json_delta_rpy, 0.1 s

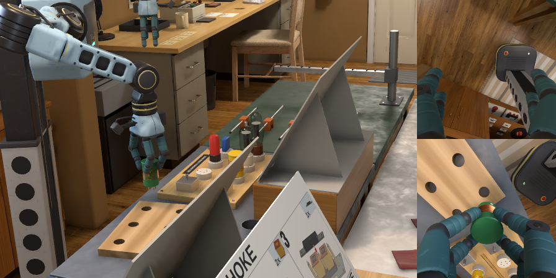R 299 -402 128, 0 0 -100, -57 82 0, 14, tips 19 -14 131, 19 16 131, -19 15 131, -19 -14 130. L 273 341 284, 0 0 -100, 1 -100 0, 112, tips 19 66 131, 19 -66 131, -19 -66 131, -19 66 131. Base. Camera 436 -1952 754, 1 94 -34, 100 -2 -5

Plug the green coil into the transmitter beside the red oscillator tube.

{"right": {"position": {"x": 12.8, "y": 15.0, "z": 3.8}, "rotation": {"roll": 0.2, "pitch": 0.1, "yaw": -3.9}, "grip": 0.00, "ring": {"ring_x": 0.0, "ring_y": 1.0, "ring_z": 0.0}}, "left": {"position": {"x": 0.6, "y": 0.0, "z": -0.1}}}
